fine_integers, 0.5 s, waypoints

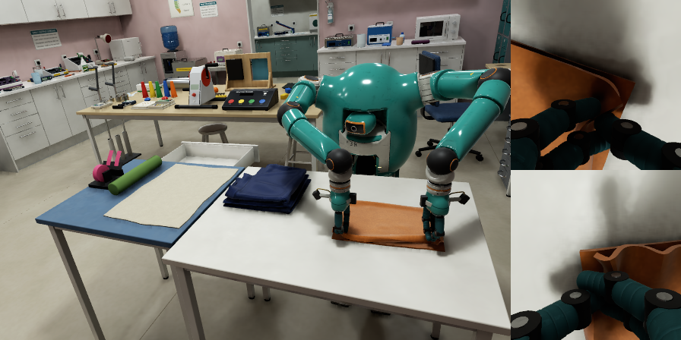R 598 -17 832, -1 2 -100, -100 2 1, 0, tips 0 0 143, 12 -5 141, -12 9 146. L 571 237 835, 0 0 -100, 96 28 0, 0, tips 0 7 144, 12 -4 146, -12 8 142. Base. Camera 1515 128 1476, -83 -37 -41, -36 93 -10
59789,-1686,83215,-21940,22388,317,0,0,27,14251,1151,-535,14113,-1151,924,14578,57148,23738,83536,18807,25140,37,0,0,749,14356,1152,-439,14591,-1151,755,14188,0,0,0

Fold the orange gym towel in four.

60129,-1737,83159,-22033,22293,293,0,0,827,13551,1151,-435,14013,-1152,-326,13978,57514,23821,83460,18833,25121,32,0,0,-552,13606,1151,557,13942,-1152,655,13988,-66,0,1
